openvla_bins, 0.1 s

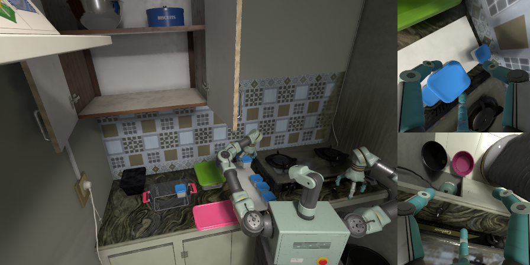R 874 334 1188, 4 90 43, -100 2 6, 118, tips 0 -67 147, 58 34 146, -58 34 146. L 337 163 1494, -9 59 80, -22 -80 56, 86, tips 0 49 147, 44 -28 147, -43 -28 147. Base. Camera 1864, -4 -90 -43

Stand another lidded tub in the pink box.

128 128 128 128 128 128 211 128 128 128 128 128 128 128 128 128 110 131 124 128 128 130 126 128 128 128 128 128 128 128 129 128 128 128 128
